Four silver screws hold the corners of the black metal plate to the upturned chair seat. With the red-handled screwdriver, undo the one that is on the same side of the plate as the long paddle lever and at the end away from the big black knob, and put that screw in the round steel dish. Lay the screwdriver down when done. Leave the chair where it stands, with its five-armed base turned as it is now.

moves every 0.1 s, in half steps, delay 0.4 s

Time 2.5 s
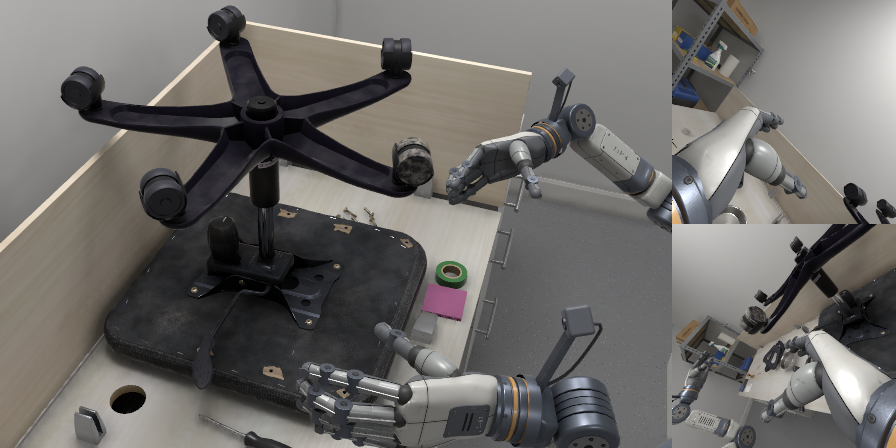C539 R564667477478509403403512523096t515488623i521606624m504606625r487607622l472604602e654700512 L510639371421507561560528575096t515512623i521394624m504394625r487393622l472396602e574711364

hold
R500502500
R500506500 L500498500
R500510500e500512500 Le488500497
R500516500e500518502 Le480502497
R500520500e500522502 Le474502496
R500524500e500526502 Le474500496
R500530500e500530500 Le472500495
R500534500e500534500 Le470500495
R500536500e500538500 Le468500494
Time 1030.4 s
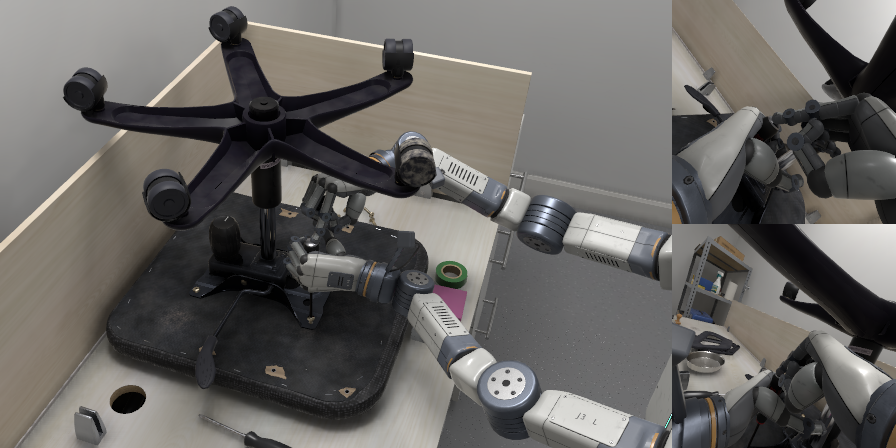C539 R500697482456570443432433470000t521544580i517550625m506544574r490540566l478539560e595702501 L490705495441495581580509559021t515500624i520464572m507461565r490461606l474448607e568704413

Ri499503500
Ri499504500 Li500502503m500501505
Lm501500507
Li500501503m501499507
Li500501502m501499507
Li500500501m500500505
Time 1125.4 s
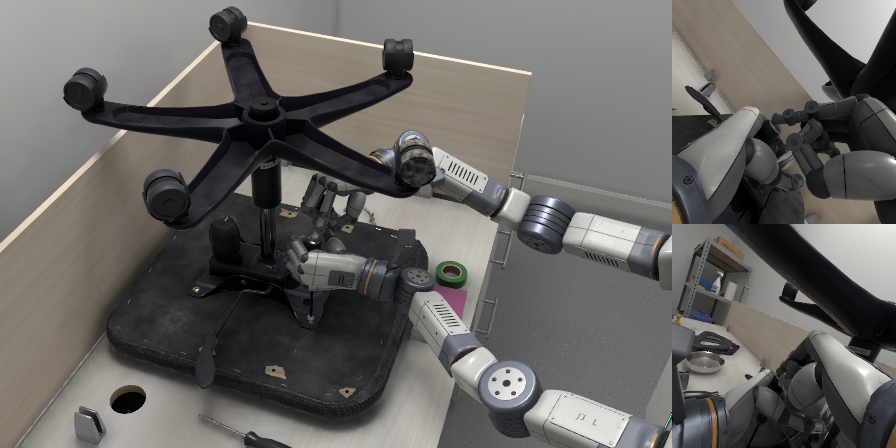C539 R500697482456570443432433470000t521544580i517551625m506544574r490540566l478539560e595702501 L491705495446495584584509554019t515499624i520465571m506465573r490461606l474448607e567705412

L506502499500512500500i499504497
Li500503494
Li501501493
L500500500500500500500i502499496
Li502497499
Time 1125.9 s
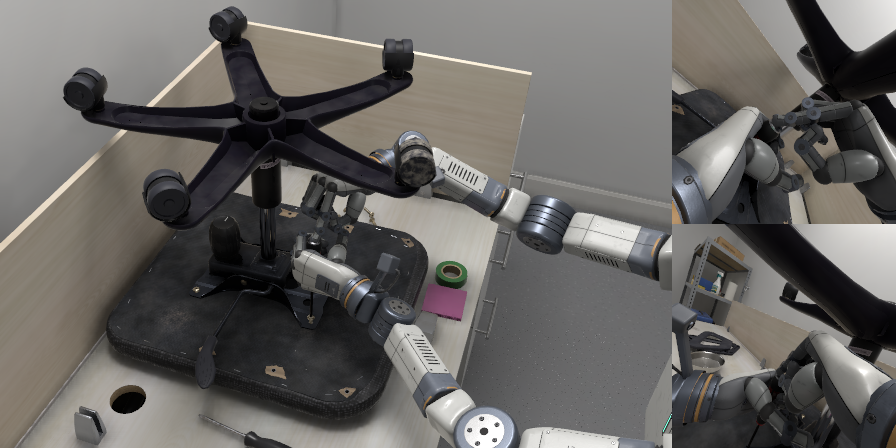C539 R500697482456570443432433470000t521544580i517550625m506544574r490540566l478539560e595702501 L497705497487495599599509513018t515499624i519467575m506465573r490461606l474448607e557707394

L504500501500508500500i501495502
L508500500500518500500i500496504m501499499
L508500500502524500500i499497506
L506502499500522500500i498499506m500500499e503514495
L502506499498512500500i498501503m499501500
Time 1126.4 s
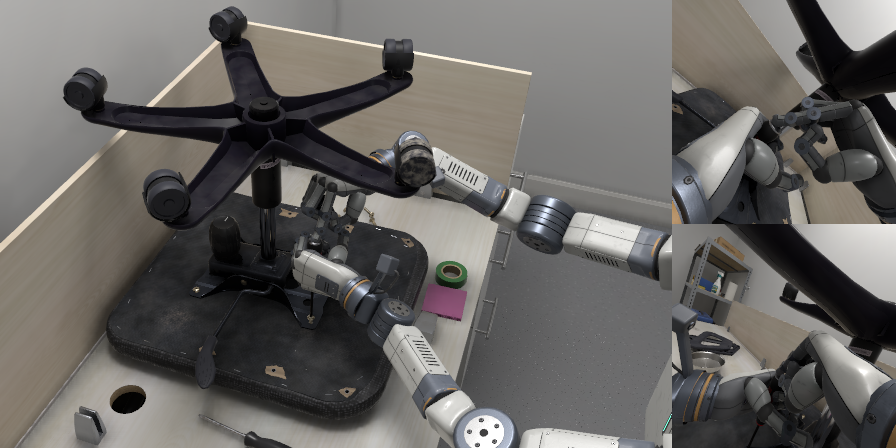C539 R500697482456570443432433470000t521544580i517550625m506544574r490540566l478539560e595702501 L498705497491495599599509510018t515499624i521466570m506465573r490461606l474448607e557707393

Ri499502500 Li499503499
L500502500i500503497m500500501
Li501502497
hold
Li501499496m499499495
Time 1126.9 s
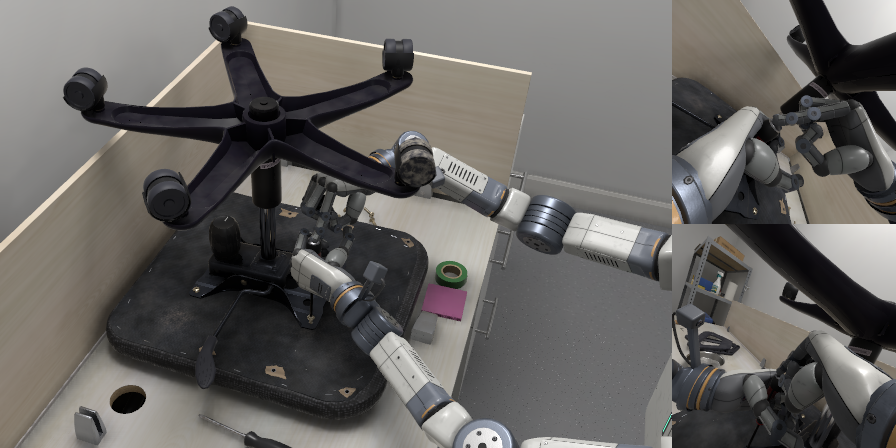C539 R500697482456570443432433470000t521544580i517551625m506544574r490540566l478539560e595702501 L500705497505495600599509495019t515499624i519464576m506465572r490461606l474448607e557709391

Lm499499495
Ri499503500 Li500498497m499499496
Li500498497m500498497
Li500498498
Li500497498m501498497
L498500500i500497498m501497497
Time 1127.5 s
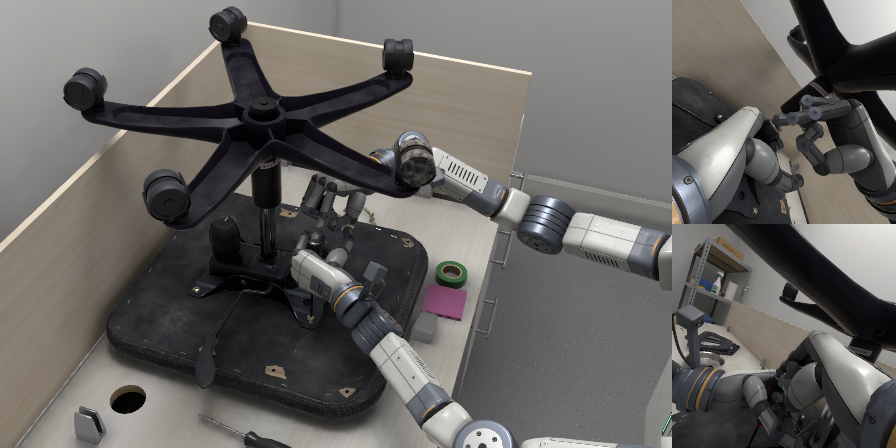C539 R500697482456570443432433470000t521544580i517550625m506544574r490540566l478539560e595702501 L500705497505495600599509495019t515499624i520465571m505464569r490461606l474448607e557710391

hold
Li500498498m500497498
Li500498497
Lm499497499
Li500498497m498497499
Ri500501500 Li501498497m498496499
Lt500501500
L500498500500498500500i501498497m500497499
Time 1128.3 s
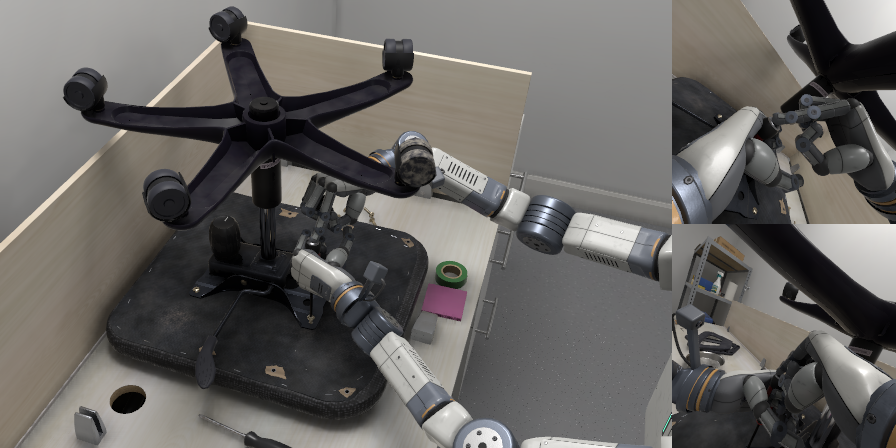C539 R500697482456570443432433470000t521544580i517551625m506544574r490540566l478539560e595702501 L500705497505495600599509496023t515499624i520460566m506462565r490461606l474448607e557710392

L496498499500490502500t500500501m501497498e500498502
L492498500500480502500i501498497m502497498
Ri500501500 L489500502500474500500
L485500501500468500500
Ri499501500 L478500499500448500500
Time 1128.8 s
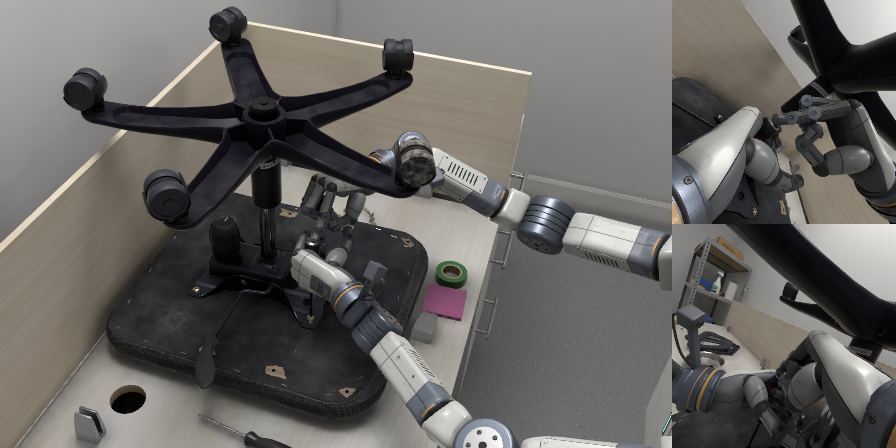C539 R500697482456570443432433470000t521544580i517551625m506544574r490540566l478539560e595702501 L500705497504495600600509496025t515500624i521460565m504461565r490461606l474448607e557709392

L472500495500434500500e531490574
L477502494498440500500e540486580
L481502493498450500500e549482584
L487502495500464500500
L495500497500482500500
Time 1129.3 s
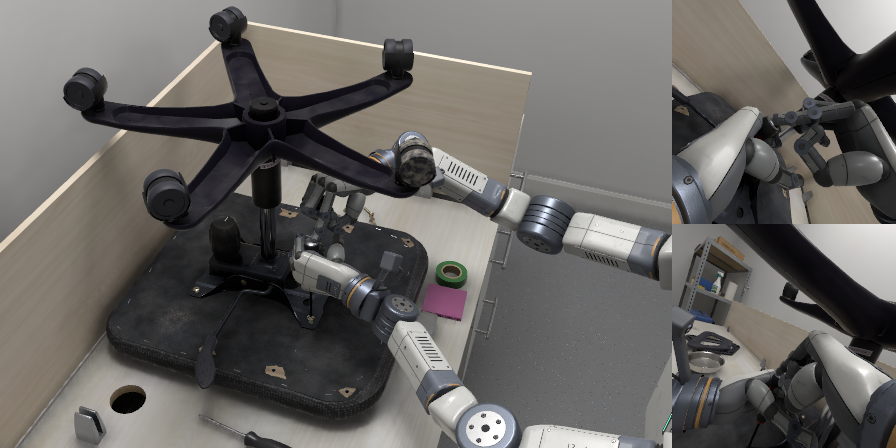C539 R500697482456570443432433470000t521544580i517550625m506544574r490540566l478539560e595702501 L494705496468494594594509533024t515499625i521460565m506461565r490461606l474448607e561707402

hold
hold
hold
Lt500503499i500502503m500501506
Lt500501499m500500507
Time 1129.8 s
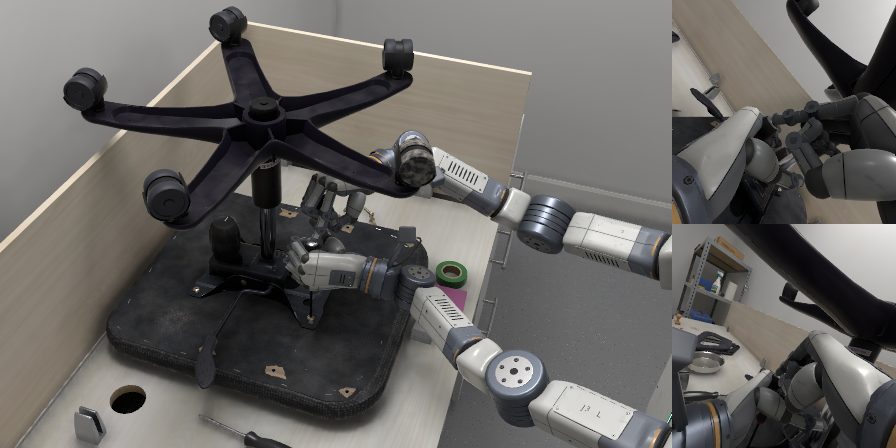C539 R500697482456570443432433470000t521544580i517550625m506544574r490540566l478539560e595702501 L489705494439495579578509561024t515499625i521460564m506461565r490461606l474448607e570704415

Ri499503500 Li500501504m500499507
Lt500503499i500501504m500499507
Lt500502500m500501505
Lt500499500i500502502m500503502
Ri499504500 Li500503501m500504500
Li500504500m500503498
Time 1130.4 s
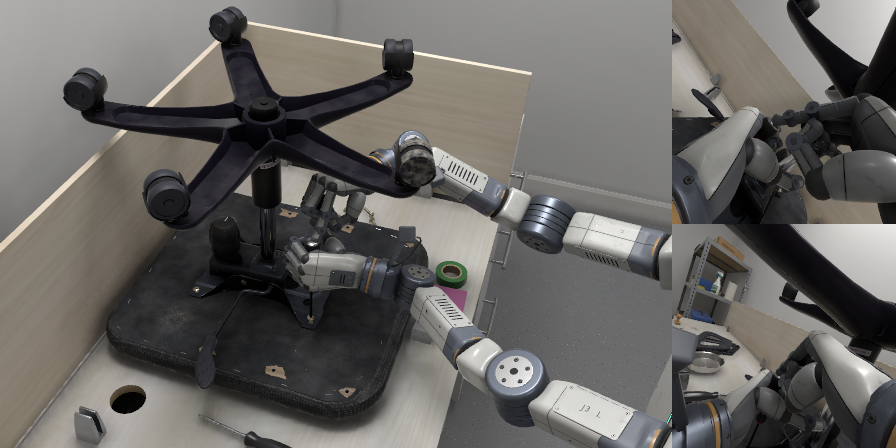C539 R500697482456570443432433470000t521544580i517549625m506544574r490540566l478539560e595702501 L489705494439495579578509561024t515501624i521462569m506461573r490461606l474448607e570704415

Lt500502500i499504499
Ri499504501 Lt500502500i499504500
Ri499505501 Lt500499500i499503501m500500499
Ri499506501 Li499501504
L501500502500502500500i500498505
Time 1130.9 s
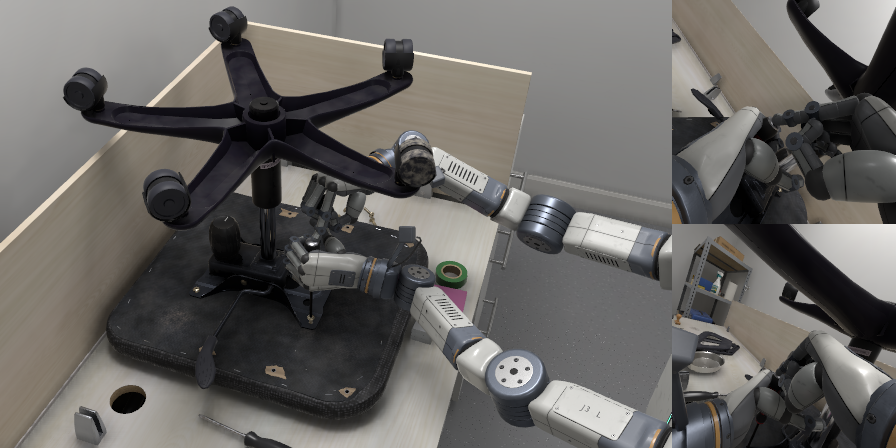C539 R500697482456570443432433470000t521544580i517549625m506544574r490540566l478539560e595702501 L489705494439495579578509561019t515500624i521466571m506465574r490461606l474448607e570704415

L507500504500518500500i500496504
L513500507500534500500i501495502
L519498507502552500500i501496501
L527496509501568502500i501498498
L526500504500562502500i501501495e466498428
L518502500498542500500i501502494
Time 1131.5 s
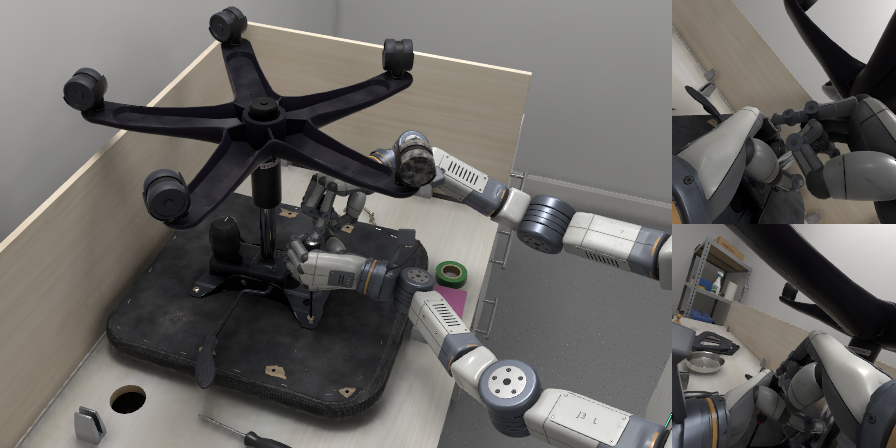C539 R500697482456570443432433470000t521544580i517551625m506544574r490540566l478539560e595702501 L491705495449495586586509551019t515499624i520465576m506465573r490461606l474448607e564706408

L514500501500532500500i500503495
L512500501500528500500t500501500i499505497
Ri499504501 L510502500500524500500i498505498
L506504499498514500500t500501500i497503500e501508496
Li498500504
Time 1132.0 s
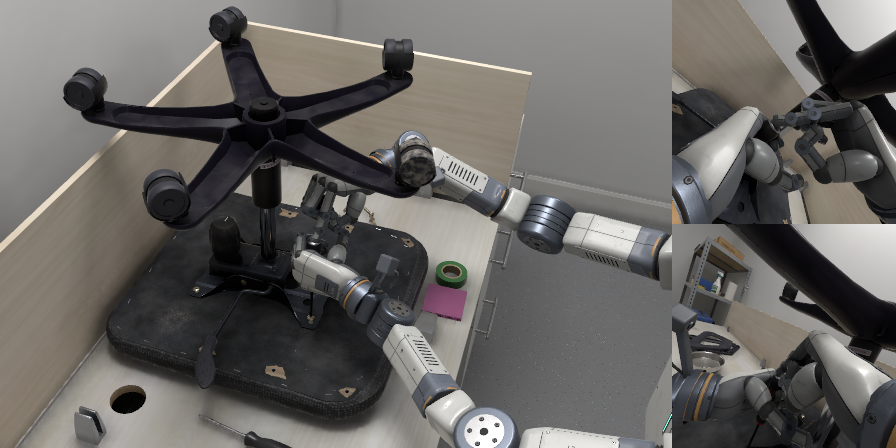C539 R500697482456570443432433470000t521544580i517551625m506544574r490540566l478539560e595702501 L498704497491495599599509509020t515500624i522464572m506465573r490461606l474448607e557707393

Ri499502500 Lt500499500i499497507
Lt500499500i501497505
L500500500500500500500t500501500i502495502m499500499
Lt500501500i501498498m499499495
Ri500501500 Lt499500500i500499496
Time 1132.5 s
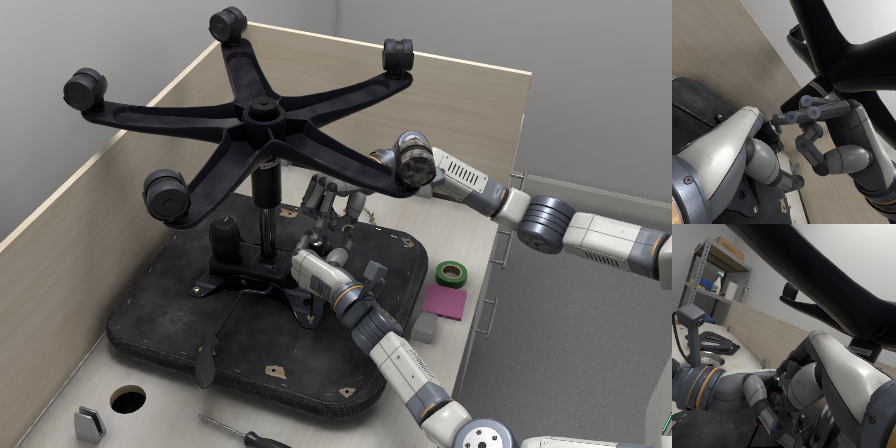C539 R500697482456570443432433470000t521544580i517552626m506544574r490540566l478539560e595702501 L500705497506495600599509495019t515501624i519469572m506465573r490461606l474448607e557709391

Lt500499500i499500495m500499495
Lm500499495
Li500499496m500499495
Lt500501500i500498497m500499495
Li501498497m500498496
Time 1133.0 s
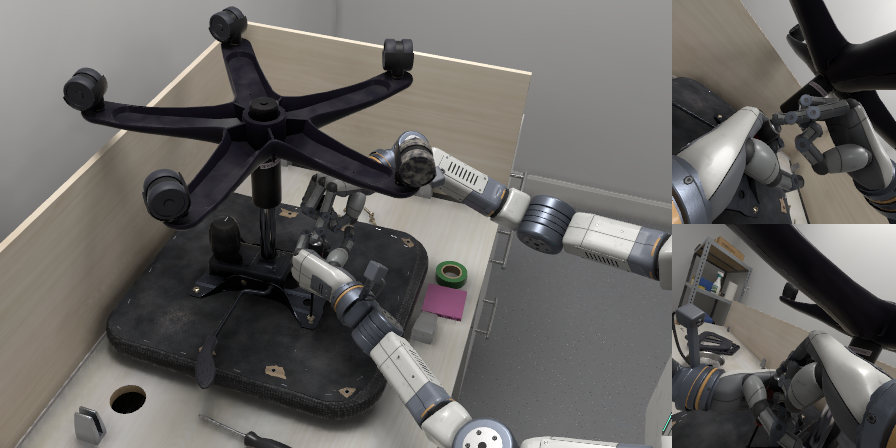C539 R500697482456570443432433470000t521544580i517551625m506544574r490540566l478539560e595702501 L501705497506495600599509495021t515500624i520465573m505464569r490461606l474448607e557709391

Lt500500499i501498497
Lt500499500m500497498
Li501498497m500497499
Li500498497m500496499
Lt500501500
Ri499500499
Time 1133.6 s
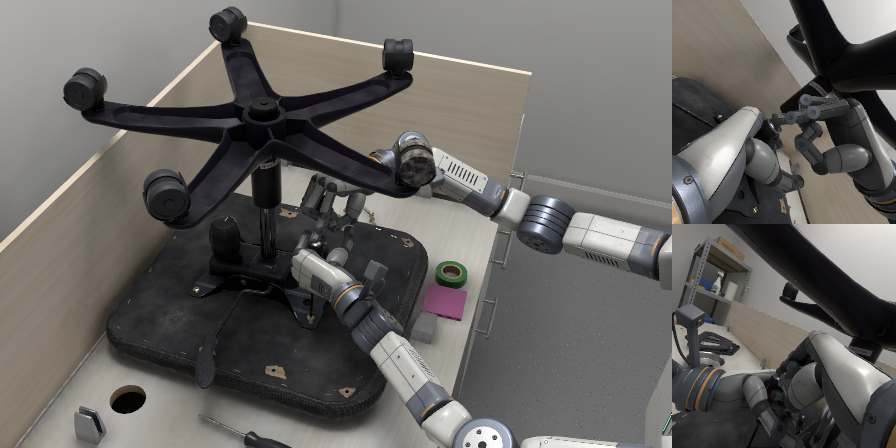C539 R500697482456570443432433470000t521544580i517551625m506544574r490540566l478539560e595702501 L500705497505495600599509495022t515500624i520463568m505464567r490461606l474448607e557709391

L498498500502494500500
L492498500502482500500
L489500502500476500500
Ri499501500 L487500501498472500500
L480500499500454500500
L472500497500436500500
L472502495498436500500
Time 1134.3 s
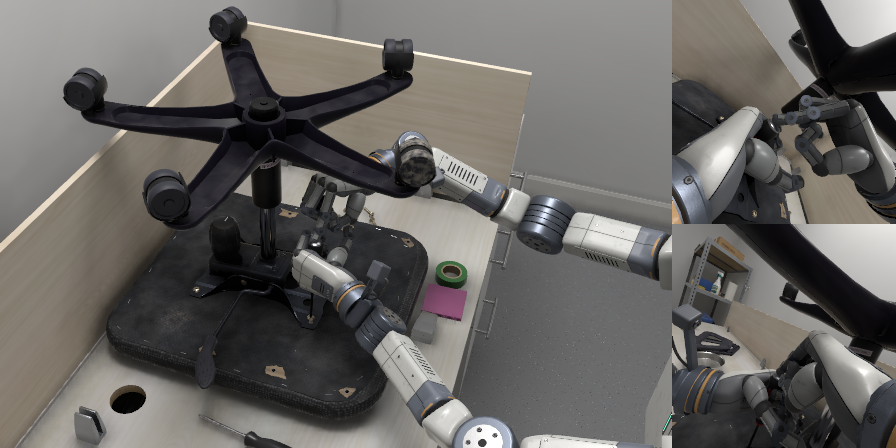C539 R500697482456570443432433470000t521544580i517550625m506544574r490540566l478539560e595702501 L499705497499494600600509501023t515501624i520462568m505462568r490461606l474448607e556708392

L479502493500446500500
L483502494500456500500
L491502496500474500500
Ri499502500
hold
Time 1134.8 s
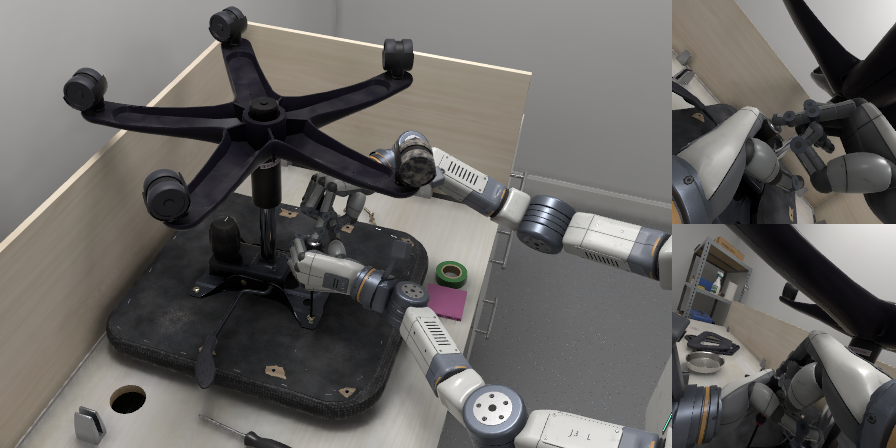C539 R500697482456570443432433470000t521544580i517550625m506544574r490540566l478539560e595702501 L491705496452495588587510548023t515501624i520462567m506462568r490461606l474448607e565706408

hold
Ri499503500 Lt500501500i500502503m500501505
Lt500499500m500500506
Li500501503m500500506
Ri499504500 Li500501504m500501504
Lt500502500i500502503m500502501
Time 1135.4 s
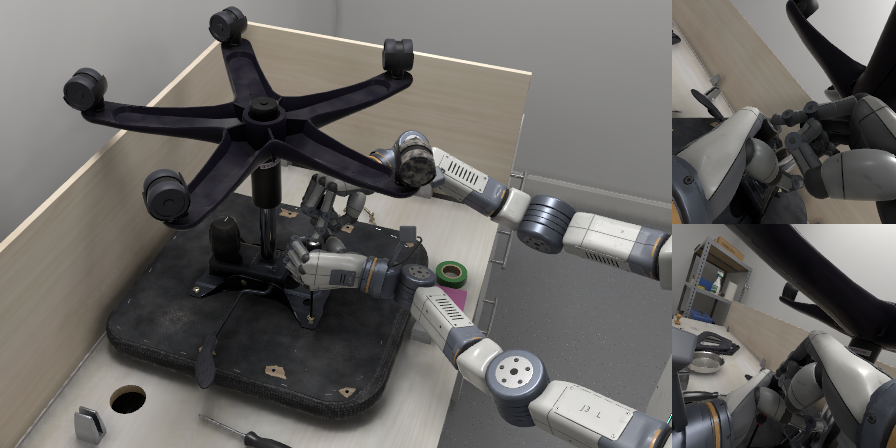C539 R500697482456570443432433470000t521544580i517549625m506544574r490540566l478539560e595702501 L489705494439495579578510562023t515501624i520462567m506462568r490461606l474448607e570704415

Lt500502500i500502503
Lt500499500
Lt500498500
Ri499504500 Lm500501500
Lt500501500
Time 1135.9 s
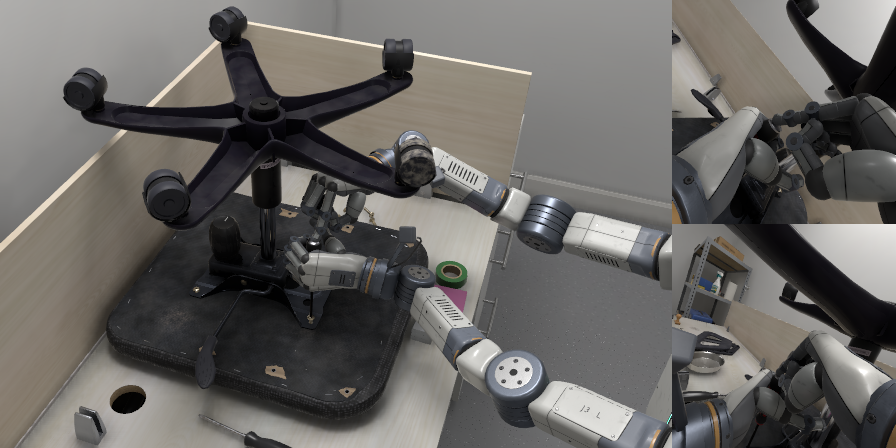C539 R500697482456570443432433470000t521544580i517550625m506544574r490540566l478539560e595702501 L489705494439495579578510561021t515501624i520465573m506464575r490461606l474448607e569704415

Lt500501500
Ri499504501 Lt500501500
L501500502500502500500t500499500
L507500506500518500500
Ri499504501 L513500507500534500500
L519498505500552500500t500501500i499500500e446510411
Ri499503500 L527496507500568500500t500501500
Ri499501500 L526500504500562500500t500501500
L518500502500542500500t500499500i499500499
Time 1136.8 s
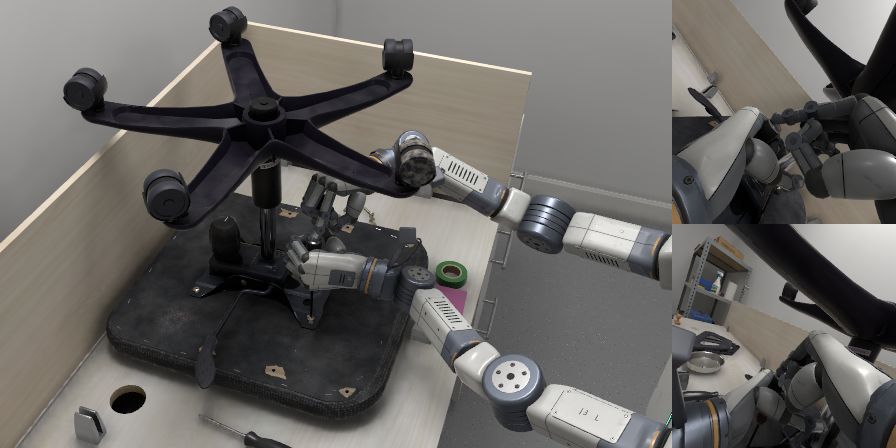C539 R500697482456570443432433470000t521544580i517551625m506544574r490540566l478539560e595702501 L490705495443495582582510557019t515500624i520466574m506465574r490461606l474448607e567705412

L512502501500530500500
Ri499502500 L510500500500526500500i500500499
L509502498500524500500t500501500i501500500e500510492
L504504499500516500500t500501500i502500500
Li502500501
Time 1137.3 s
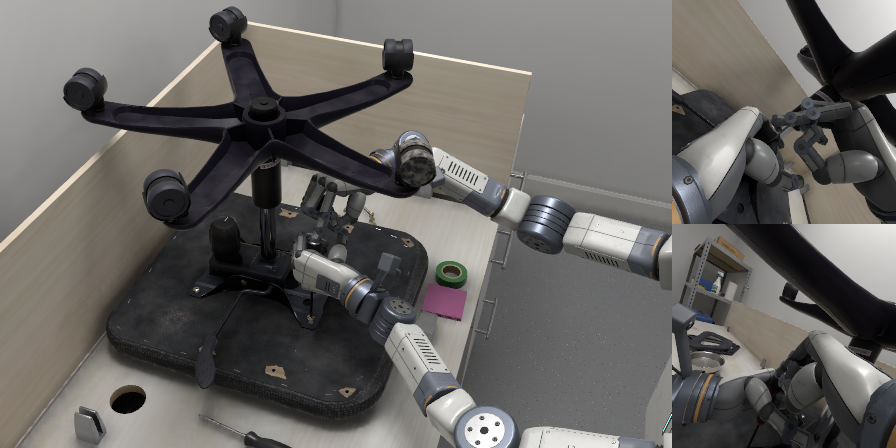C539 R500697482456570443432433470000t521544580i517551625m506544574r490540566l478539560e595702501 L498704497489495599599509512020t515500624i519466574m506465574r490461606l474448607e557707393

Li501500501
L500500500t500499500i499500501
Lt500499500i499500500
Ri499503500 Lt500501500
Lt500501500i500499496m500499495
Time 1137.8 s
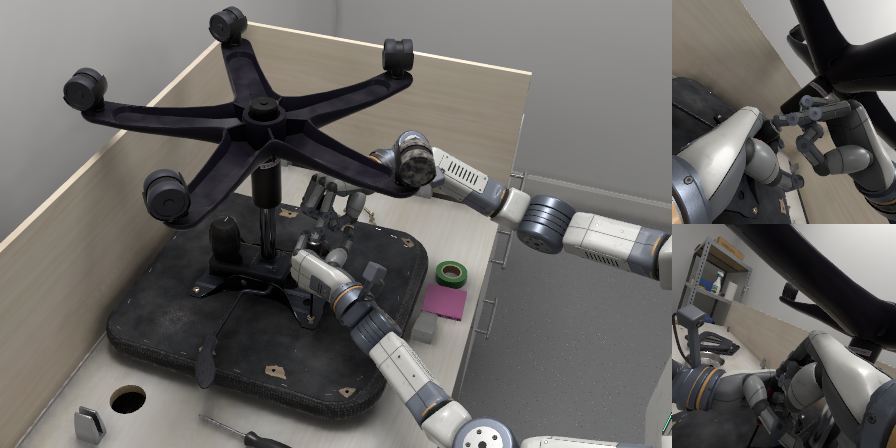C539 R500697482456570443432433470000t521544580i517550625m506544574r490540566l478539560e595702501 L500705497506495600599509495020t515500625i521466574m506465574r490461606l474448607e557709391

Lt500500499m500500494
Lt500499500i500499497m500499495
Li500498497m500498496
hold
Lt500501500i500498498m500498497
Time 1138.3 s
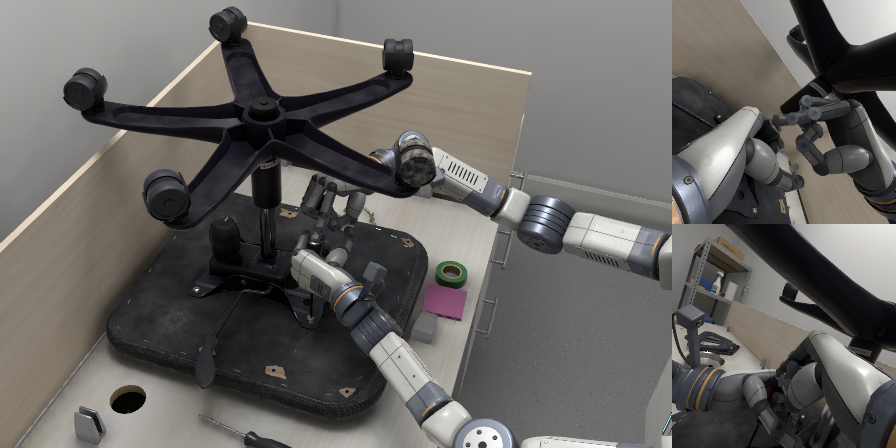C539 R500697482456570443432433470000t521544580i517550625m506544574r490540566l478539560e595702501 L500705497506494600599509495020t515501625i520465572m506465572r490461606l474448607e557709391

Ri499503500 Lt500500499i500498498m500498497
Lt500500499i499498498m500498497
Lt500499500i499498498m500497498
Li500498498
Li501498497m499497498
Li502498497
Lm499497498
Ri499501500 L500500500500498502500i502498497m500497499
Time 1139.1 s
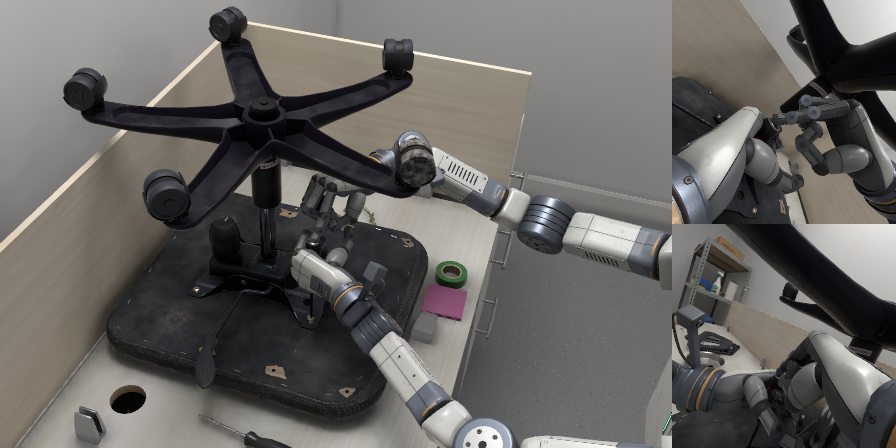C539 R500697482456570443432433470000t521544580i517551625m506544574r490540566l478539560e595702501 L500705497506494600599509495023t515500624i519461567m506462565r490461606l474448607e557709392

L496498499500490502500t500502500i501498497
L492498500500480500500i500498497m501497499
Ri500500499 L490498500500474500500t500501500i499498497
L487500501500468500500t500499500i498497498
L478500499500450500500
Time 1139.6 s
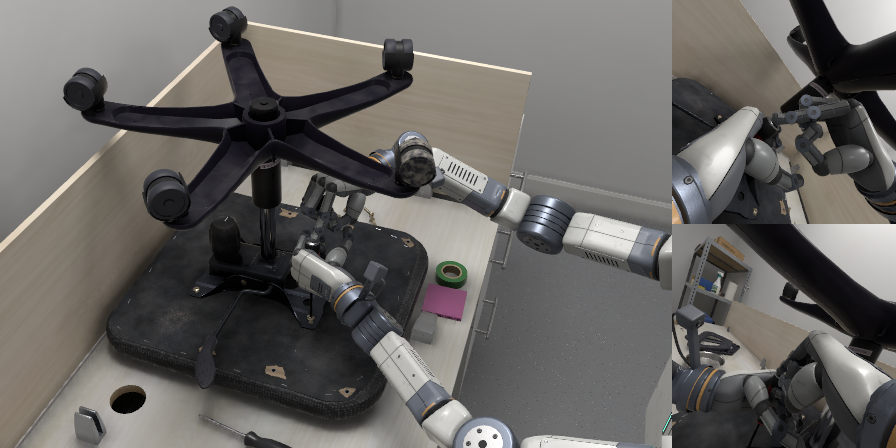C539 R500697482456570443432433470000t521544580i517552626m506544574r490540566l478539560e595702501 L500705497504495600599510497023t515499624i521460565m505461565r490461606l474448607e557709392

L470500495500434500500
L475502494498438500500
L479502493498448500500
L485502492500462500500
L495502497500480500500
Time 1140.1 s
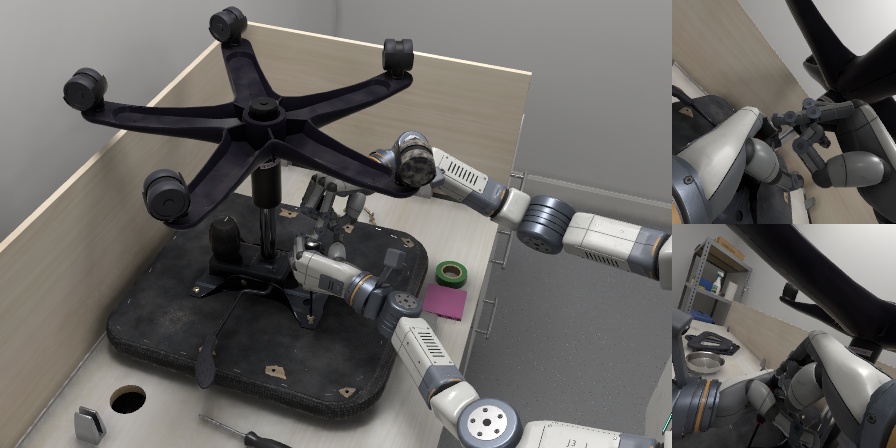C539 R500697482456570443432433470000t521544580i517551625m506544574r490540566l478539560e595702501 L494705496469494595595509531024t515500624i520460565m506461565r490461606l474448607e558707397

hold
L498502500
hold
Ri499503500
R498502500
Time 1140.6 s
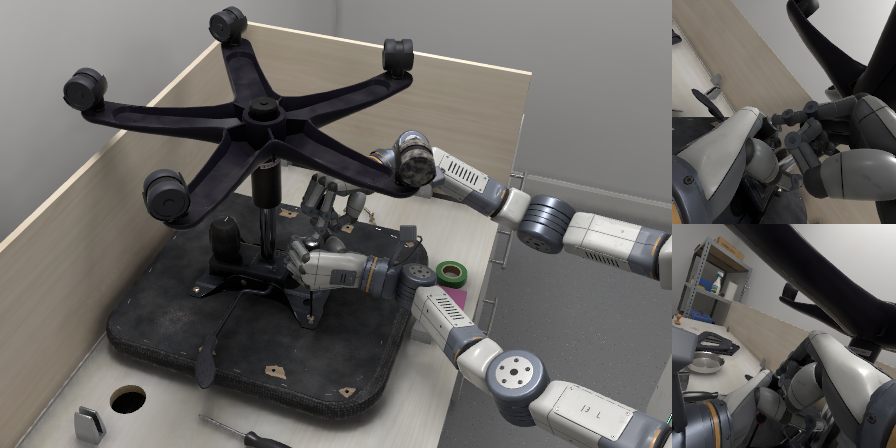C539 R500697482456570443432433470000t521544580i517549625m506544574r490540566l478539560e595702501 L489705494438495579578509562024t515499624i519459565m506461565r490461606l474448607e570704415

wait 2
Ri499503501 Lt500503500i500502503m500501505
Ri499504501 Lt500503500m500500507
Ri499503500 Lt500501500i500502503m500499507
Ri500501499 Lt500498500i500502503m500499507
Li500502503m500500505
Ri499503500 Lt500502500i499502503m501503502
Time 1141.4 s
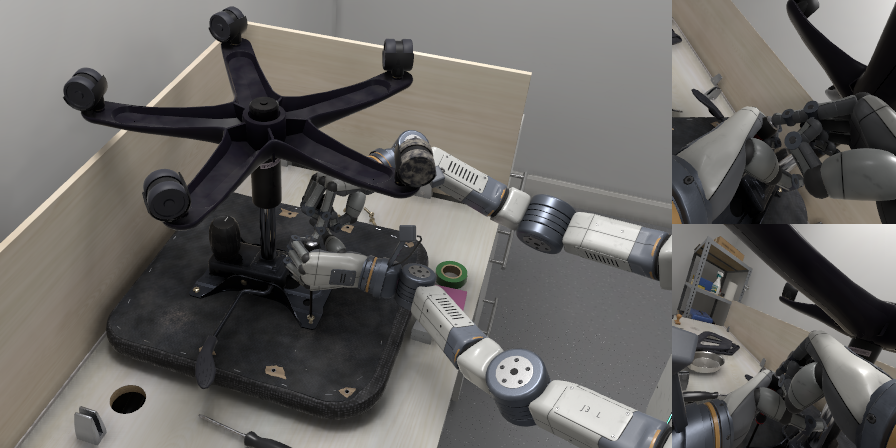C539 R500697482456570443432433470000t521544580i517550625m506544574r490540566l478539560e595701501 L489705494438495579578509562025t515501625i519460567m506462567r490461606l474448607e570704415

Lt500502500i499502503m500504500
R500502500 Lt500500499m500503498
Ri499504501 Lt500498500i500502502
hold
Ri499504501 Lt500501500i500500499
